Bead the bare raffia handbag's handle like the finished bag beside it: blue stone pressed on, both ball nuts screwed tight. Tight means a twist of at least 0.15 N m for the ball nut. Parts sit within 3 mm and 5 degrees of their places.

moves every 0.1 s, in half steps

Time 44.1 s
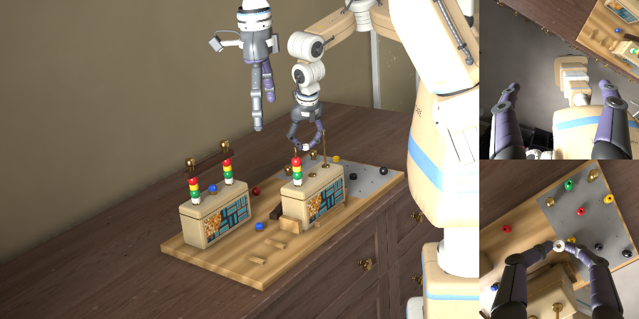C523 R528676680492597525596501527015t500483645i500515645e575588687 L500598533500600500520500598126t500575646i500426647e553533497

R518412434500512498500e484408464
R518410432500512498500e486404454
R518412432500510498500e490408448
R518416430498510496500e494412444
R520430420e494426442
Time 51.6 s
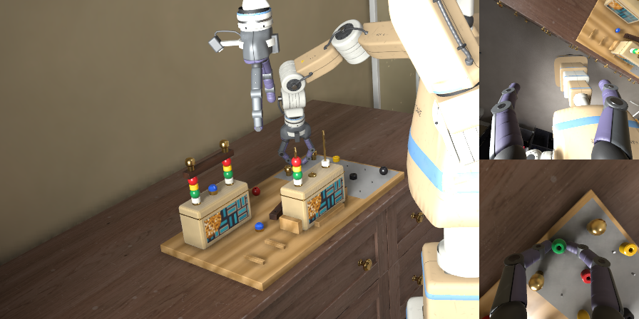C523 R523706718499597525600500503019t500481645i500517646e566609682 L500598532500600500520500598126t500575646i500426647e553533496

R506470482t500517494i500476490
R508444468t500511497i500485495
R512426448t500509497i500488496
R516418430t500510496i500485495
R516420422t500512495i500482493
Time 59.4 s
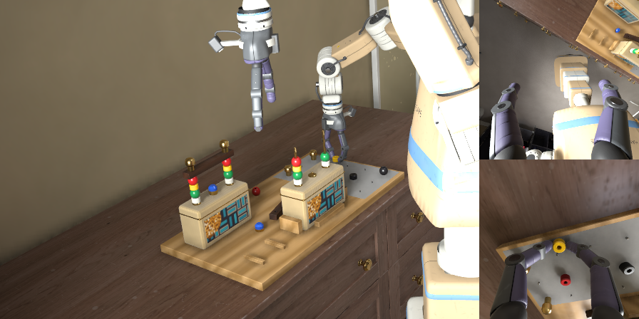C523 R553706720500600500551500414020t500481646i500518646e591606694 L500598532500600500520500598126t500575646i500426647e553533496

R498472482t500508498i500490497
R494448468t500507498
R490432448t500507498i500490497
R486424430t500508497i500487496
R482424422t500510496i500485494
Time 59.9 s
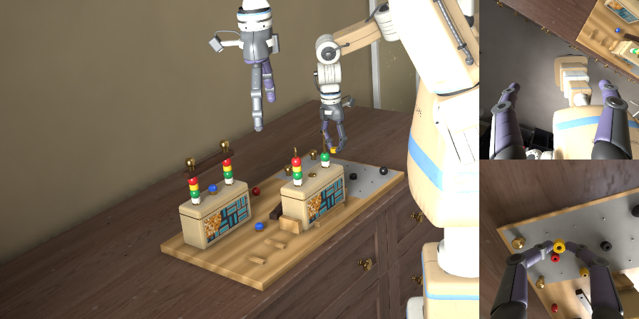C523 R551693709500600501551501414016t500483646i500516646e598600695 L500598532500600500520500598126t500575646i500426647e553533496

R480424420t500512495i500483493
R480426422t500513495i500481492e490470498
R480424420498502500500t500514494i500479491e482458494
R480424420e474446490
R482424418t500515494i500478490e468444486
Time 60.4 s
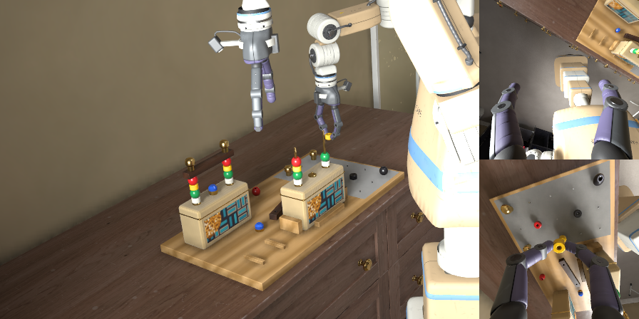C523 R545674689499600501550501414015t500484645i500516646e596591695 L500598532500600500520500598126t500575646i500426647e553533497

R480422418e464436480
R480424422e462432474
R480424418498502498500e462426468
R482428416e460430462
R480438410e458438460
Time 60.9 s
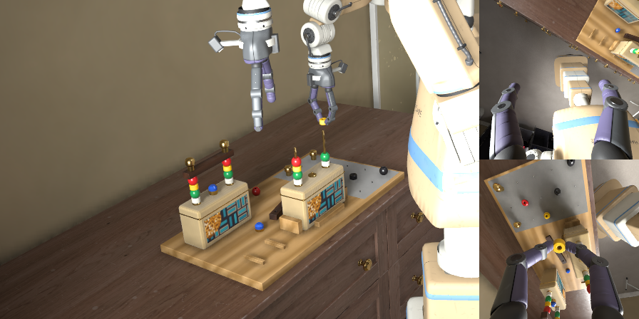C523 R540654667499600501550501413015t500484645i500516646e588573687 L500598532500600500520500598126t500575646i500426647e553533497

R480452408e458442454
R486476420e462458460
R492494436
R498502464
R500500486498502500500t500512495i500481492
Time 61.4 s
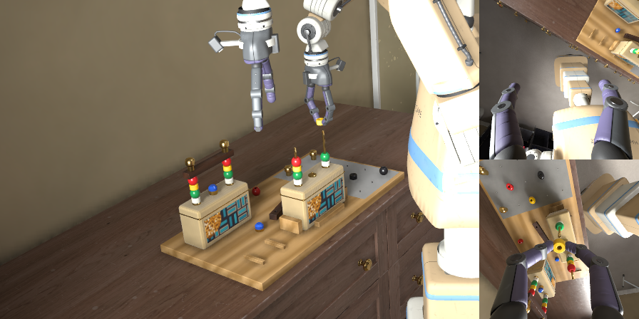C523 R537649650500600501550501413015t500484645i500516646e579563679 L500598532500600500520500598126t500575646i500426647e553533497

Rt500507497i500488496
R502498498498500500500t500506498i500491497
hold
hold
R502496496
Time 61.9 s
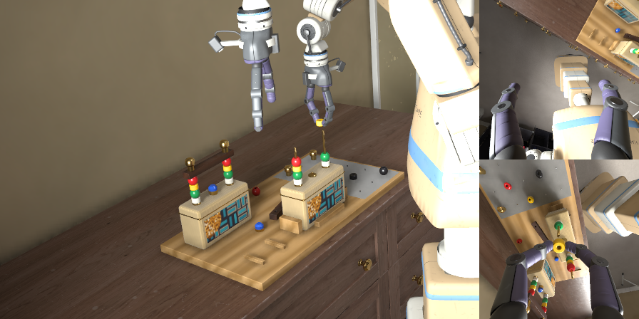C523 R536649649500600500549500413016t500483646i500516646e579564679 L500598532500600500520500598126t500575646i500426647e553533497

hold
hold
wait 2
R508506502
R514516506
R512516504
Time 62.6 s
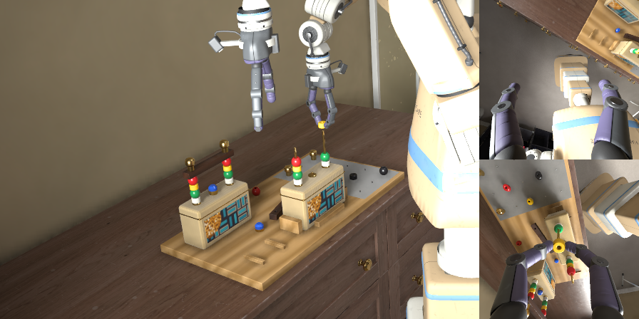C523 R538651651500600500549500413016t500483646i500516646e580565680 L500598532500600500520500598126t500575646i500426647e553533497

R504512500
R502510496
R502514496
R502532498
R502550498
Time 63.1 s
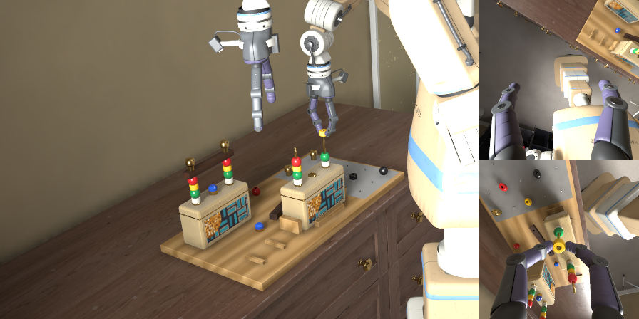C523 R538658651500600500549500413016t500483646i500516646e578568681 L500598532500600500520500598126t500575646i500426647e553533497

R502558498
R502556498t500506498i500492497
R502534498t500502499i500497499
R502512496t500499500i500501500
Rt500497500i500503500
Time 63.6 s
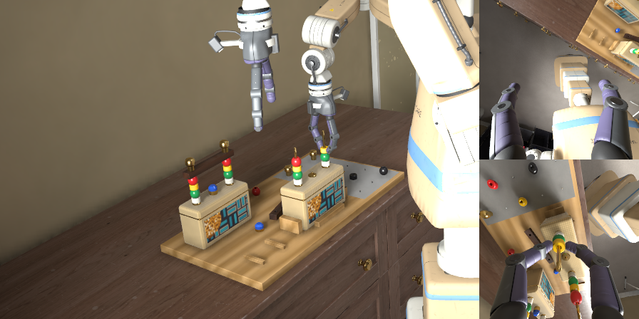C523 R538669651500600500549500413018t500482646i500517646e575575682 L500598533500600500520500598126t500575646i500426647e553533497

Rt500496500i500504500
Ri500503500
hold
R500498496t500496500i500504500
R484496486i500504500
R464496478
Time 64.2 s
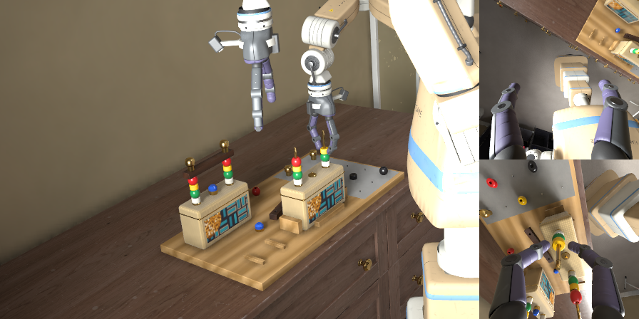C523 R537669650500600500549500413030t500476646i500523646e573574681 L500598533500600500520500598126t500575646i500426647e553533497

R438506494500502502500
R420520516500506502500t500499500i500501500e454530480
R420530536500512504500e462540488
R428536548500518508500e472540492
R434542558500522510500e480550500
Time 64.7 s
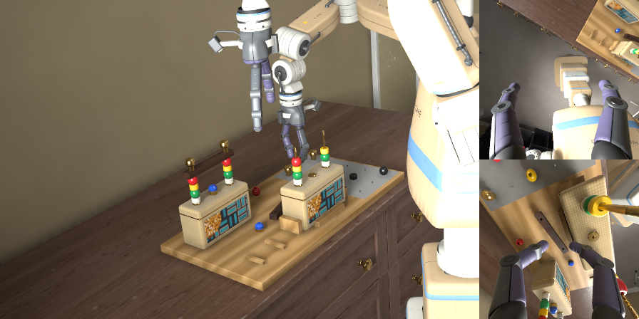C523 R517675655498600499541500409033t500474646i500525646e563581676 L500598533500600500520500598126t500575646i500426647e553533497

R442544558500524510500
R442548558500526510500
R438550556498526512500
R436548552498524512500
R436544546500520510500
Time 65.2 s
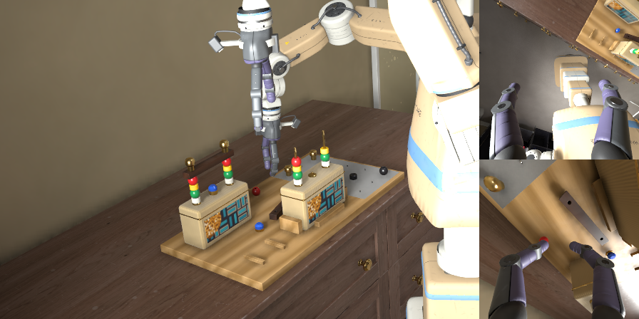C523 R501687669491600498522500402034t500474646i500525646e556594673 L500598532500600500520500598126t500575646i500426647e553533496

R446534536500516508500
R460522526500512506500
R480510514
R496502502
hold
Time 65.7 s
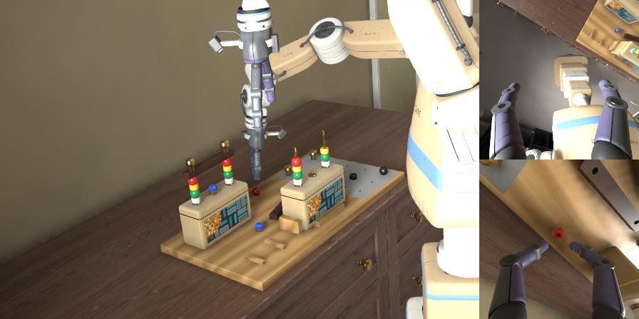C523 R490695676487599498511500401034t500474646i500525646e549602665 L500598532500600500520500598126t500575646i500426647e553533496

hold
hold
hold
R504496498
R506494498
hold
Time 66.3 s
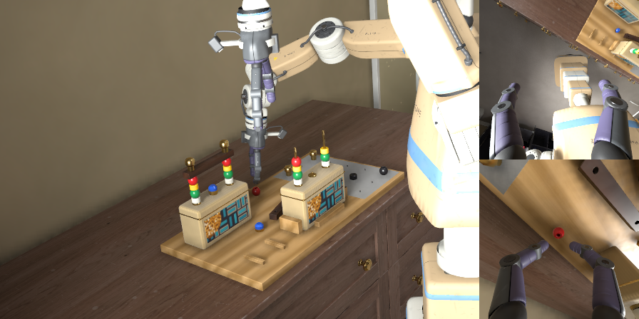C523 R490695676486599498511500401034t500474646i500525646e550602666 L500598532500600500520500598126t500575646i500426647e553533496

hold
hold
R502518498
R502538498
R504544498
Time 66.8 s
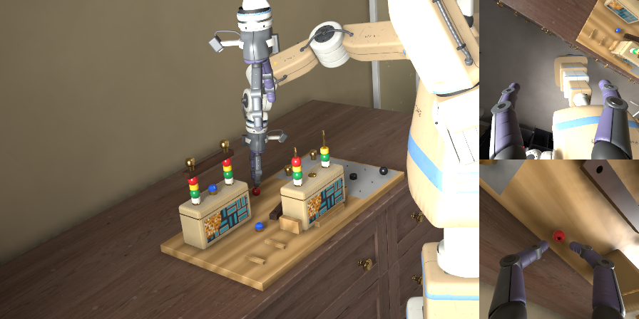C523 R490699676486599498511500401034t500474646i500525646e549606664 L500598532500600500520500598126t500575646i500426647e553533496

R504540496t500505500i500495500
R504526498t500502500i500498500
R502512496t500506499i500491498
Rt500504500i500496500
Ri500496501
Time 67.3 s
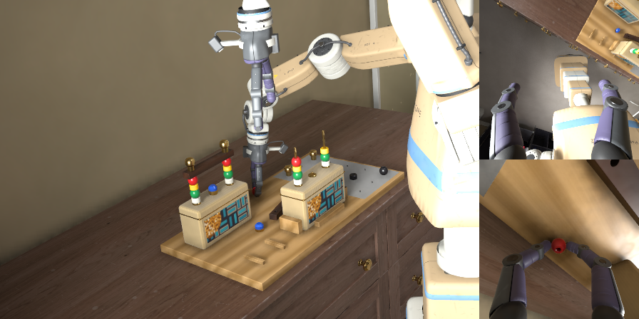C523 R489706676486599498511500401022t500480645i500518645e548611661 L500598532500600500520500598126t500575646i500426647e553533496

Rt500500501i500501501
Rt500504498i500492497
R506492496t500510496i500484493
R516472492t500517494i500476490
R528448486500502500500t500516494i500478491
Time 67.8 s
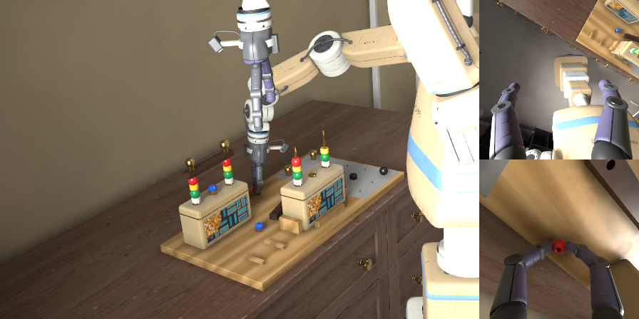C523 R490704676486599499511500401017t500482645i500516645e549609664 L500598532500600500520500598126t500575646i500426647e553533496

R544428478500504500500
R558416470
R562414464500504498500
R562412462498504498500
R560414464498504498500
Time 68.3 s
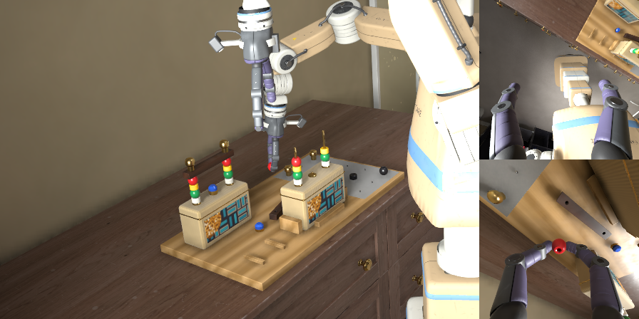C523 R504683668485599499508500400017t500483645i500516645e564593680 L500598532500600500520500598126t500575646i500426647e553533496

R558414466500506498500
R558412464500506498500e536454514
R558414464500506498500e534438504
R560414464498506496500e536428498
R564418464498504496500e538434496
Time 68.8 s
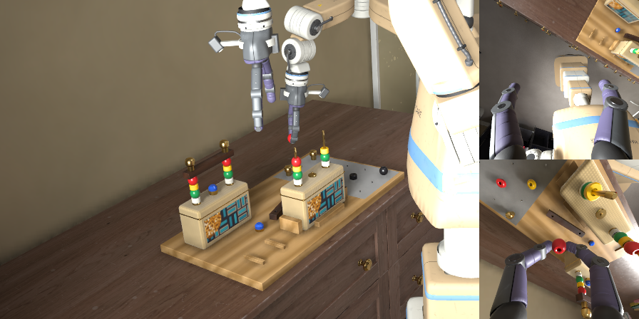C523 R520661660485599500502501400017t500483645i500516645e576578684 L500598532500600500520500598126t500575646i500426647e553534497

R570426460498504496500e542446498
R574440458500504498500e542454498
R566464464500504498500e534466498
R552488470e520482498
R532498480
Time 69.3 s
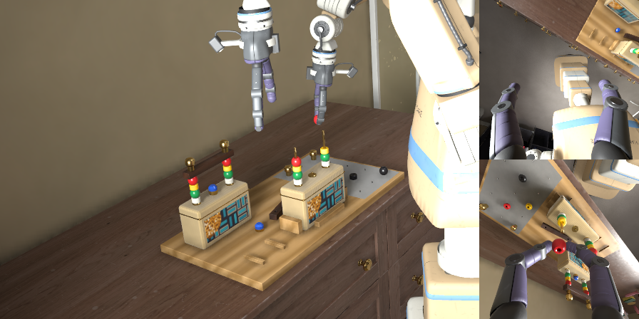C523 R536648652485599501500501400017t500483645i500516645e587568685 L500598532500600500520500598126t500575646i500426647e553533497

hold
hold
hold
hold
hold
hold
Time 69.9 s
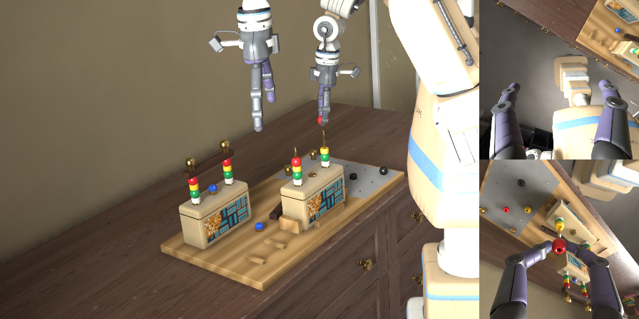C523 R538649650486599500499500400017t500483645i500516645e587568685 L500598532500600500520500598126t500575646i500426647e553534497

hold
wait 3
R502506496
R502516496
R502516498
R502512498
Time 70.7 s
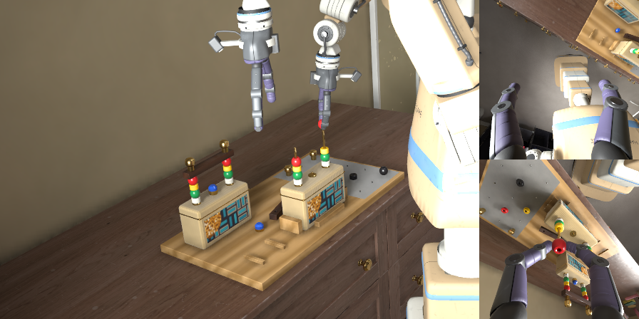C523 R538652650486599500499500400017t500483645i500516645e586569685 L500598532500600500520500598126t500575646i500426647e553534497

R502510498
R502512496
R504524496
R502536498
R502542498
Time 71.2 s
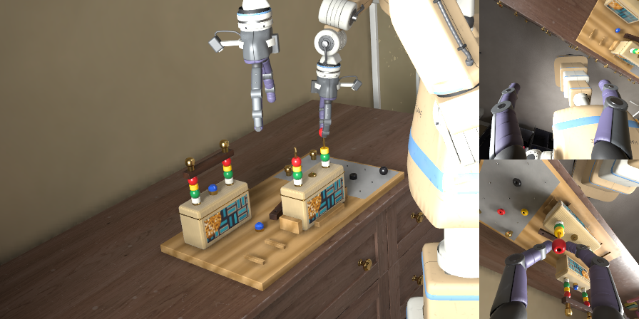C523 R538658650486599500499500400017t500483645i500516645e584573686 L500598532500600500520500598126t500575646i500426647e553533497

R502540498t500511496i500484494
R502526498t500504499i500494498
R502510496t500499500i500501500
Rt500497500i500503500
Rt500497500i500503500
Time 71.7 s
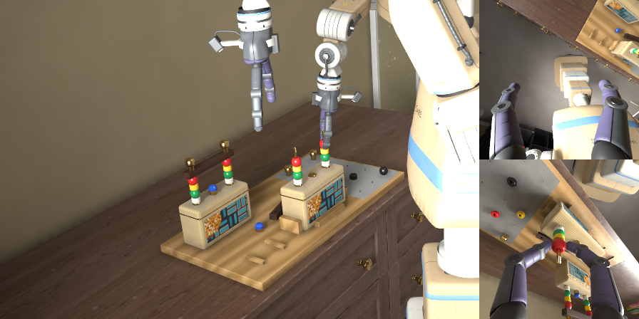C523 R538665650486599500499500400021t500480646i500518646e581576686 L500598532500600500520500598126t500575646i500426647e553533497

R502496498
Ri500502500
Rt500498500i500502500
Ri500502500
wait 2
R500498498i500501500
hold
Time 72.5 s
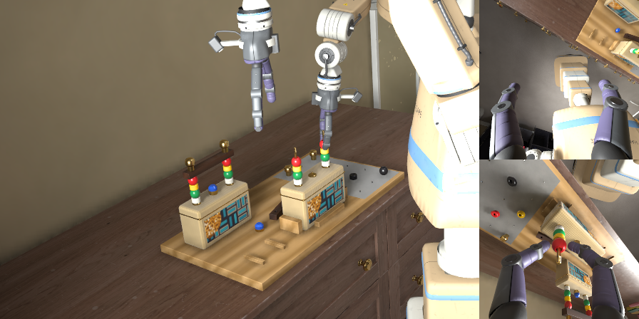C523 R538665650486599500499500400029t500477646i500522646e581576686 L500598532500600500520500598126t500575646i500426647e553533497

hold
hold
R474492494500508498500t500498500i500502500
R444488492498518496500e452482470
R420488480496524492500
R406492468496530492500
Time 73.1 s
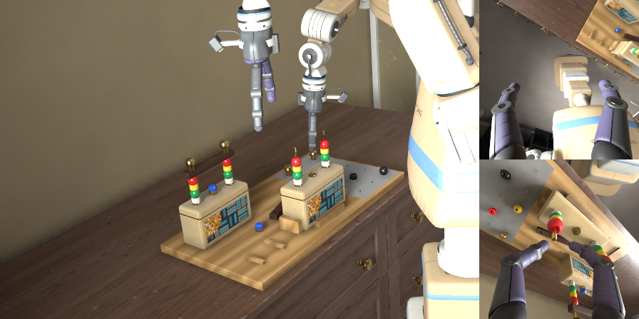C523 R530664649489599500491499400032t500475646i500524646e572573680 L500598532500600500520500598126t500575646i500426647e553533497

R400500458498534492500
R404506454498536492500
R410518450498536492500
R416534450500534494500
R428556448500526496500
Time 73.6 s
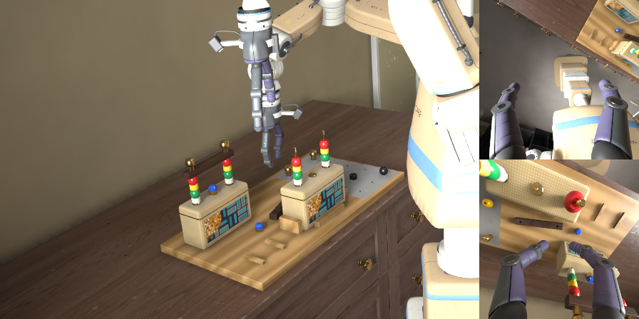C523 R504667637498600500460499409033t500475646i500524646e548578657 L500598532500600500520500598126t500575646i500426647e553533497

R444572452500518498500
R458586458
R472592464
R484578474
R492558484
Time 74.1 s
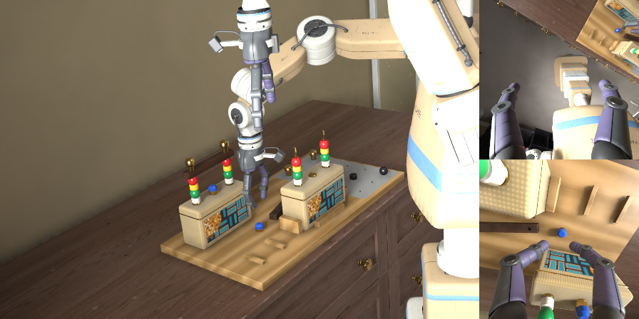C523 R490690625501600500450500414033t500475646i500524646e538596639 L500598532500600500520500598126t500575646i500426647e553533497

R500532492
R504508498
hold
hold
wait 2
R504498502
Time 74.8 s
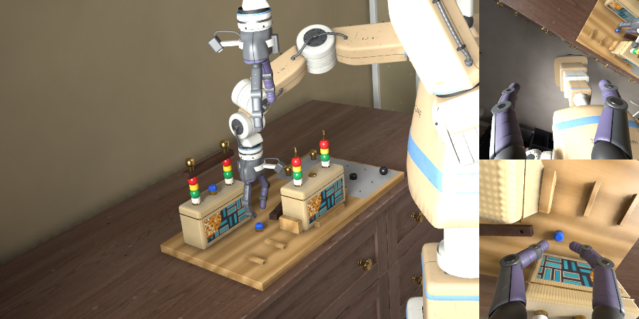C523 R490695624500600500450500414033t500475646i500524646e538600638 L500598532500600500520500598126t500575646i500426647e553533497

hold
hold
hold
R504518500
R504538502
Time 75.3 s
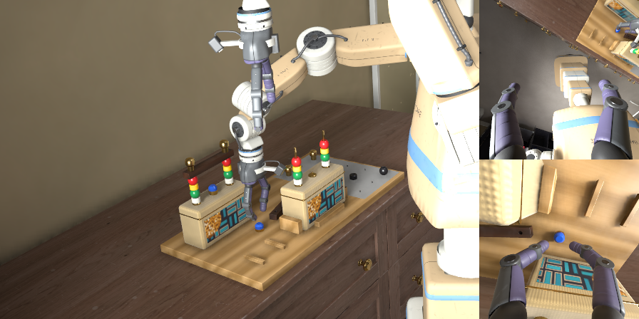C523 R490697624500600500450500414033t500475646i500524646e538601638 L500598532500600500520500598126t500575646i500426647e553533497

R502542502
R502540500t500505500i500495500
R504526498t500504499i500496499
R504512500t500516495i500477492
R504504500t500504501i500496501
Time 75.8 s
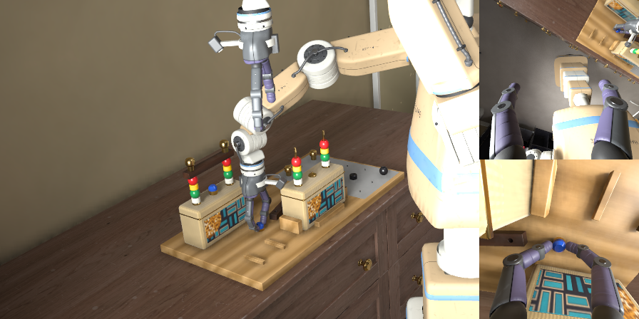C523 R490706625500600500450500414018t500482644i500517644e538608635 L500598532500600500520500598126t500575646i500426647e553533497

Rt500498501i500502501
Rt500513495i500480492
Rt500529484i500460474
R504492500t500536477i500452463
R506466500i500454465
R508436504t500536477i500452464
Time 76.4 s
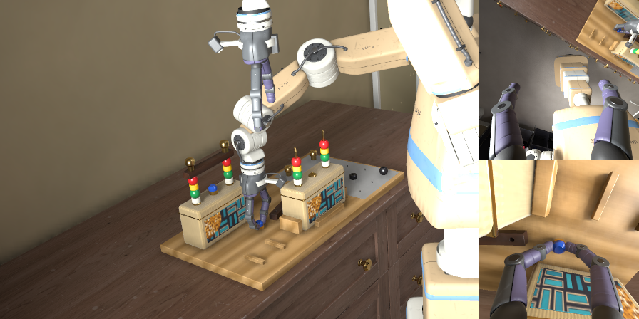C523 R490705625500600500450500414015t500484644i500515644e538606636 L500598532500600500520500598126t500575646i500426647e553533497

R516414512t500535478
R524398520
R530394528500498498500
R536398536500492498500
R544404544500484498500
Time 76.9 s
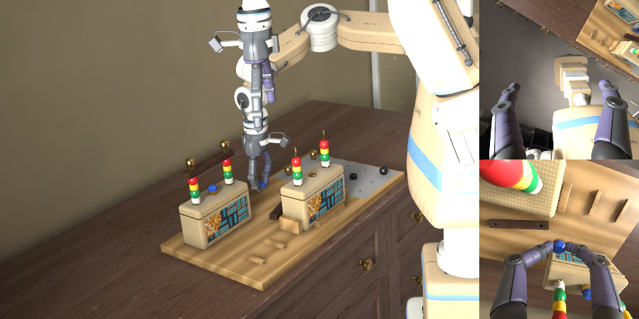C523 R495678631499600500452500412015t500484644i500516644e543588651 L500598532500600500520500598126t500575646i500426647e553533496

R550414548500476498500
R562424552500472498500
R576436550500470498500e562444558
R592456540500468498500e568454558
R600476524500468498500e566474556
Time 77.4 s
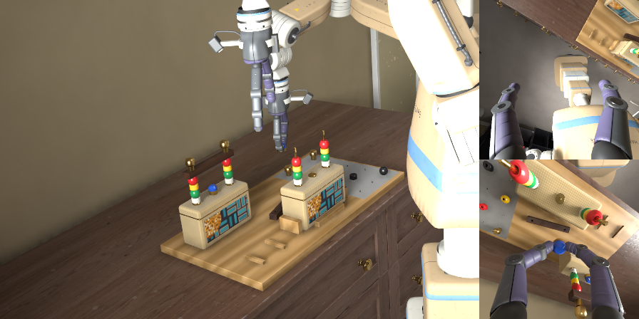C523 R510661643499600500473500404015t500484644i500516644e559573669 L500598532500600500520500598126t500575646i500426647e553533497

R588514496500470498500e540500538
R568548470500474496500
R542560464500478496500
R516548470500486498500
R506526482
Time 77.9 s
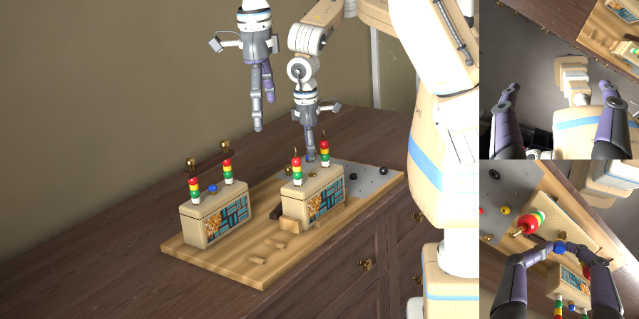C523 R528671640500600500498500400015t500484644i500516644e562577674 L500598532500600500520500598126t500575646i500426647e553534497

R504508492500498500500
hold
hold
hold
hold
R500496498
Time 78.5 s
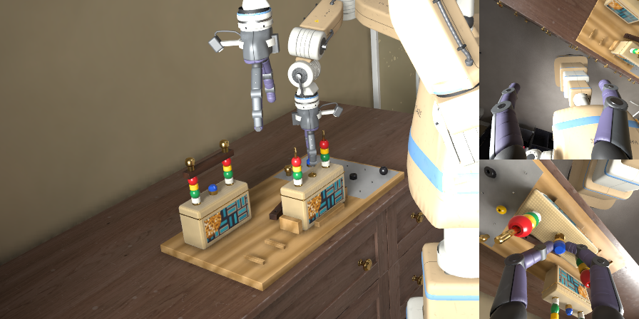C523 R528672639500600500499500400015t500484644i500516644e561578673 L500598532500600500520500598126t500575646i500426647e553533497

R500496496
R500496496
hold
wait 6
R502498498
R502502498
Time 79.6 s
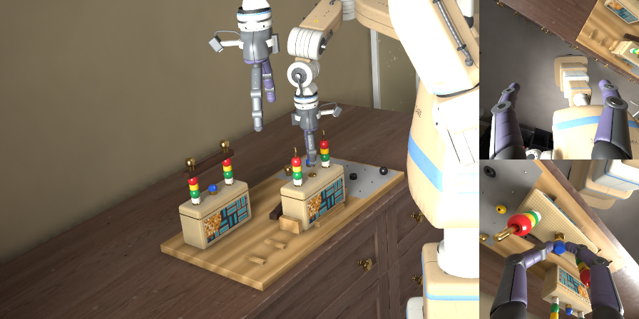C523 R527672639500600500499500400015t500484644i500516644e561578673 L500598532500600500520500598126t500575646i500426647e553533497

R504506498
R504508496
R504508496
R502508498
R502508498
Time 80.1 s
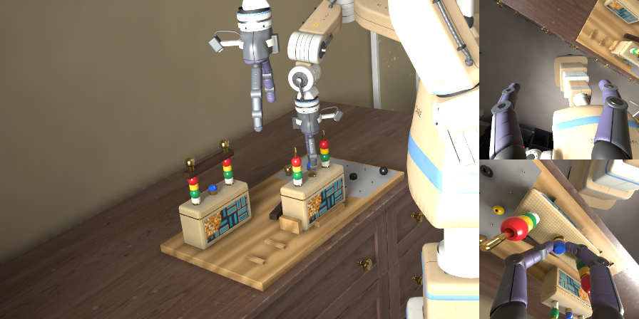C523 R528675639500600500499500400015t500484644i500516644e560579673 L500598532500600500520500598126t500575646i500426647e553533497

R504508498
R504508498
R502508498
R500508498
R502508498
